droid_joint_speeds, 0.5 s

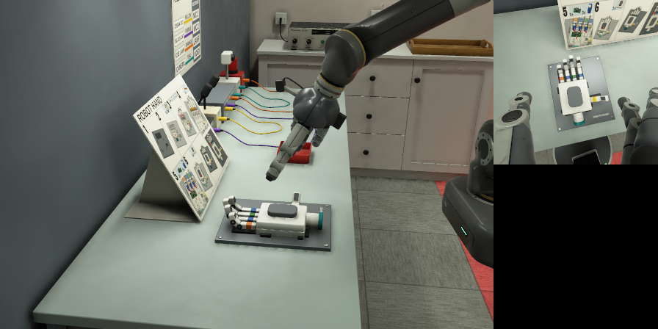R joints -98 19 -112 131 18 37 69, 516 -75 187, 42 -15 -90, -35 -94 0, 152, tips 0 -93 176, 30 125 157, 0 90 178, -30 125 157. Torso joints 656. Camera 578 1099 643, 2 -93 -38, -100 -3 0

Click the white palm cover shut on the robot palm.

done
